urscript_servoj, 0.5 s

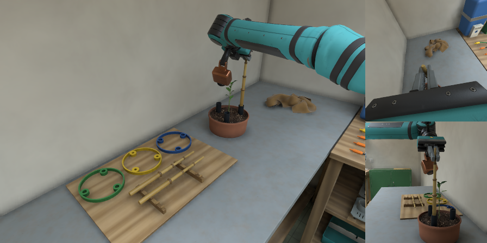R joints 41 13 77 -54 74 -100, 549 -648 335, -31 -76 -57, -93 37 0, 7. Base. Camera 433 347 590, 33 -80 -50, -93 -37 -3
servoj([0.7103, 0.2342, 1.3472, -0.9397, 1.2969, -1.7514])
rq_move(239)
set_base([0.000, 0.000, 0.0000])

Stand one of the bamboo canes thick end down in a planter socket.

servoj([0.7104, 0.2352, 1.3476, -0.9402, 1.2962, -1.7511])
rq_move(190)
